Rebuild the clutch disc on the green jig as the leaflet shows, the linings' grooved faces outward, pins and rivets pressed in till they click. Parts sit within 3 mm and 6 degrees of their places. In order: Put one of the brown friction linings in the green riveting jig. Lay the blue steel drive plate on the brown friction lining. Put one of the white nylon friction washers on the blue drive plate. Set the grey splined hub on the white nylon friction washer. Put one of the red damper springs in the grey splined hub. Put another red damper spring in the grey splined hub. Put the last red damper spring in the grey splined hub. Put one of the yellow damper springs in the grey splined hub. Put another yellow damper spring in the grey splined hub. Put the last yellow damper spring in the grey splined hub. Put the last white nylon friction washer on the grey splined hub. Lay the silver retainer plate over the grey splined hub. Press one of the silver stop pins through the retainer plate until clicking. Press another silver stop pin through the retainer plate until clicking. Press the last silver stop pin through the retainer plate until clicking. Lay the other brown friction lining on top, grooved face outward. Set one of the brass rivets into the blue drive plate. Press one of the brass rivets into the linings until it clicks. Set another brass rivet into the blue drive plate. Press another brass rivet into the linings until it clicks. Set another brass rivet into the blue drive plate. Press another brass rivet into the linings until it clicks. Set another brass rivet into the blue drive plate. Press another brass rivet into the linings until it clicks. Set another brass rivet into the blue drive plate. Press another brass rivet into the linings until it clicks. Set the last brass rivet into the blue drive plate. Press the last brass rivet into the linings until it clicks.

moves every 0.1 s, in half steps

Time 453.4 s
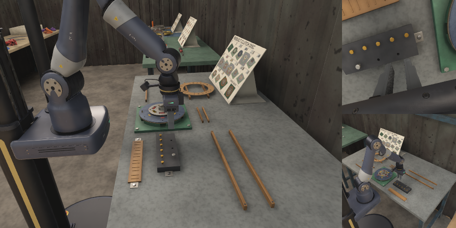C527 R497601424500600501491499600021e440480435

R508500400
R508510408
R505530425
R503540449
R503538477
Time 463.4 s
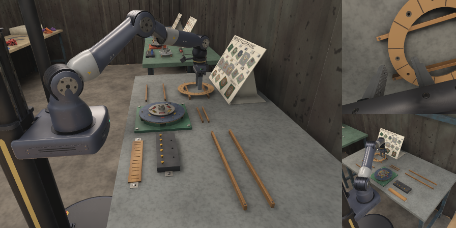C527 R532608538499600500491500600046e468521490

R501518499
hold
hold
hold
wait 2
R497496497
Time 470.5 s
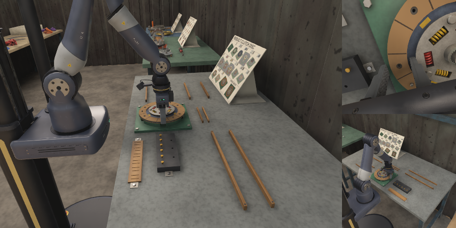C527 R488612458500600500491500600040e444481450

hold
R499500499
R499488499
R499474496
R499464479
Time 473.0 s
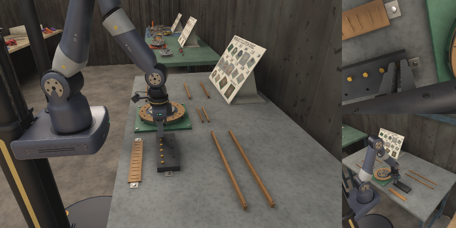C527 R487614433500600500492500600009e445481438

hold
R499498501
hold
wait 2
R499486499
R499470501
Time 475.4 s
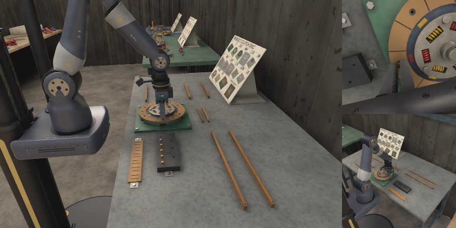C527 R488608458501600500492500600008e440479449

R500510500
R500510500
R499510499
R499506499
hold
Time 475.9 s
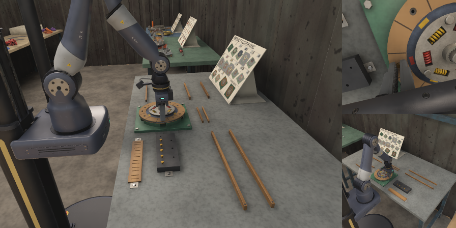C527 R488611458501600500492500600008e442480450

hold
R499500499500500500510
R499500499500500500506
hold
hold
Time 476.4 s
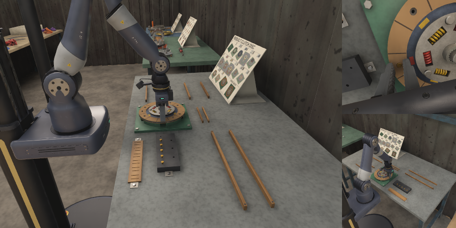C527 R488611458500600500492500600018e442480450

hold
hold
R500496500
R500492500
R499488499
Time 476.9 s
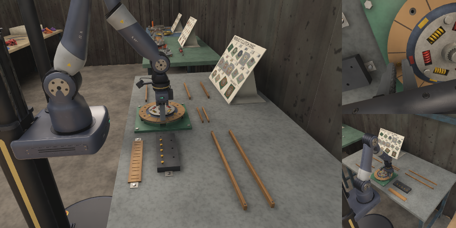C527 R488610458500600500492500600014e442480450

R499492499
hold
R500500500500500500487
hold
hold
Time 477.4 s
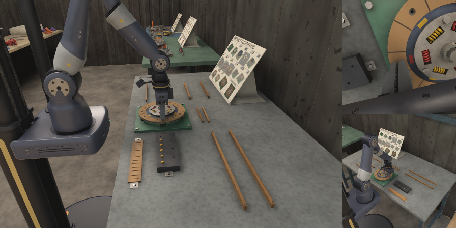C527 R488609458500600500492500600000e441480450

R499498499
hold
R499502499
R499510499
R499514499
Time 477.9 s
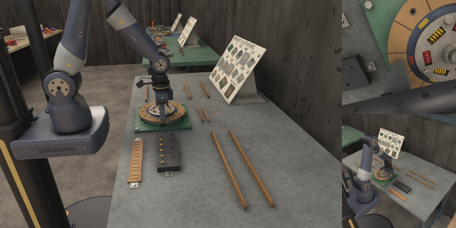C527 R488610458500600500492500600000e442480450

R500514500
R500512500
hold
hold
R499496499
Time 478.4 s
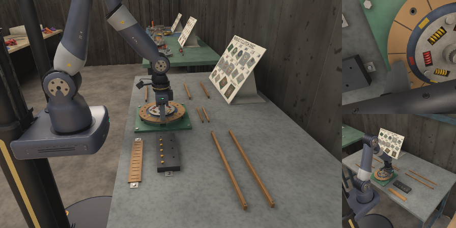C527 R488611458500600500492500600000e443480450

R499482496
R499462482
R499452465
R498468438
R498490415500500500518
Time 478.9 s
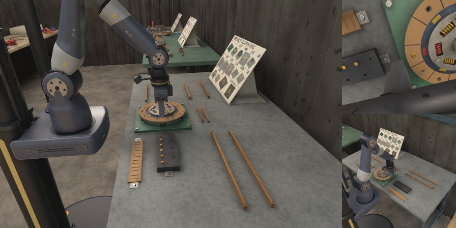C527 R488603448501600500492500600000e435477445

R498500404
R496502405
R496516417499502501500
R499530434
R500536460
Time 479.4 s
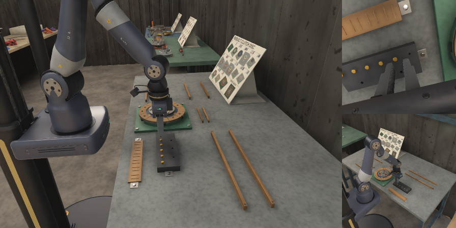C527 R487606427500600501492499600018e438479436

R499532484
R497518497
hold
hold
hold
R500506500
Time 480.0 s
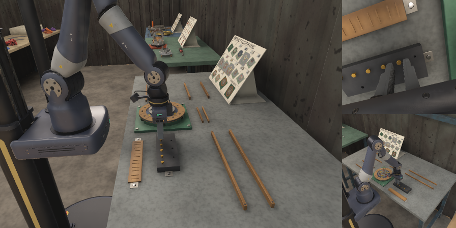C527 R487611425500600500492500600018e442480434

R500514500
R500516500
R500514500
hold
R499502499
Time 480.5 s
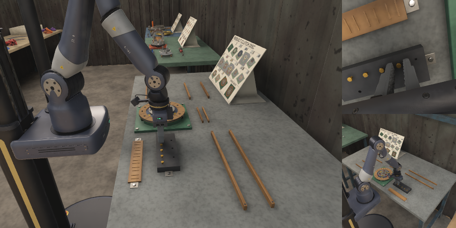C527 R487614425500600500492500600018e445482434

R499500499500500500482
hold
hold
R500498500
hold
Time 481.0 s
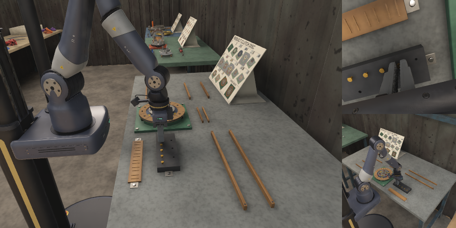C527 R487614425500600500492500600008e445482434

hold
hold
R499484499
R500468503
R506450517
R513444535
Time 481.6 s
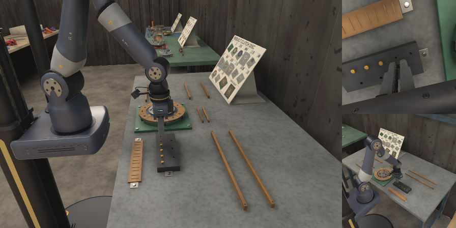C527 R488608427500600500492500600008e440479436

R524462561
R533486582501500499500
R538498592
R538500592
R538500592
